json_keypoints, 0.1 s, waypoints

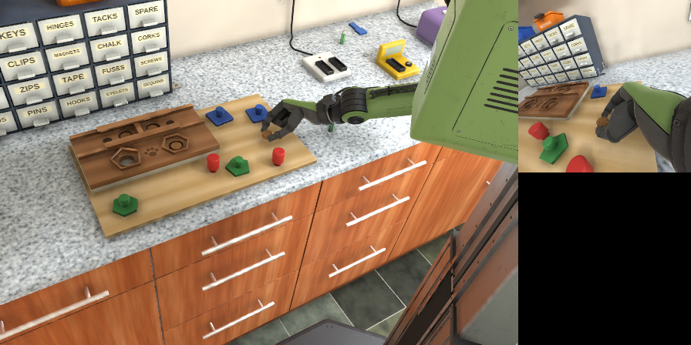R 390 -294 957, 55 53 -65, 69 -72 0, 9, tips 16 30 124, 16 64 125, 6 44 65, -10 42 58. Base. Camera 222 584 1722, 14 -69 -71, -96 -28 8
{"arm": {"points": [323.8, -357.8, 1034.8, 379.8, -283.8, 957.3, 400.0, -304.7, 957.4], "thumb": [15.8, 30.0, 123.8], "index": [15.9, 64.2, 125.0], "middle": [6.4, 43.9, 64.7], "ring": [-9.9, 41.7, 57.7]}, "base": [0.0, 0.0, 0.000]}

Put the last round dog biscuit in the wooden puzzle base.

{"arm": {"points": [370.1, -324.2, 1068.2, 429.6, -253.5, 991.0, 443.4, -268.0, 991.0], "thumb": [15.8, 34.0, 122.8], "index": [15.9, 60.2, 124.0], "middle": [6.4, 44.7, 65.2], "ring": [-9.9, 41.6, 57.5]}}
